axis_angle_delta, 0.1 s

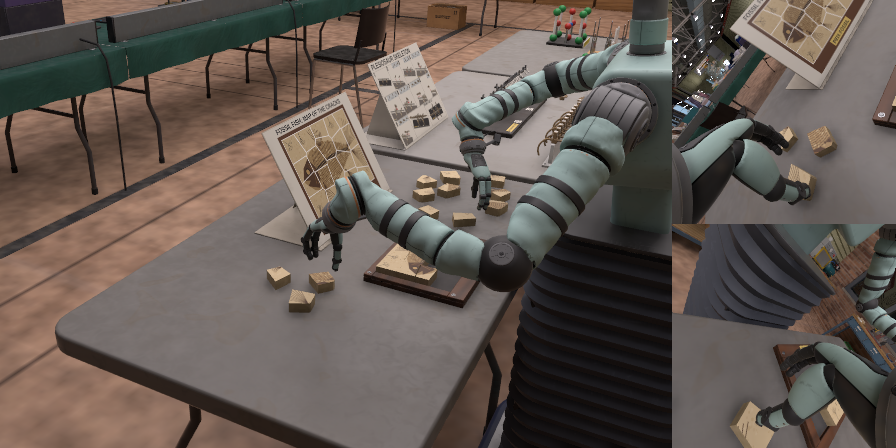R 355 -130 78, 1 1 -100, -57 82 0, 58, tips 13 4 105, 18 74 106, 3 75 105. L 520 372 103, 1 -1 -100, -94 34 -1, 51, tips 13 -7 105, 18 -71 106, 3 -70 105. Base. Camera -55 1443 771, 41 -80 -44, -88 -47 2

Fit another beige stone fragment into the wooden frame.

right position: -0.1 -5.2 -0.1; rotation: -0.09 0.07 0.99 5.0; gripper: 5.8; thumb: 0.0 0.0 0.0; index: 0.0 0.0 0.0; middle: 0.0 0.0 0.0
left position: 0.0 0.0 0.0; gripper: 5.2; thumb: 0.0 0.1 0.0; index: 0.0 0.0 0.0; middle: 0.0 0.0 0.0
base: 0.0 0.0 0.0
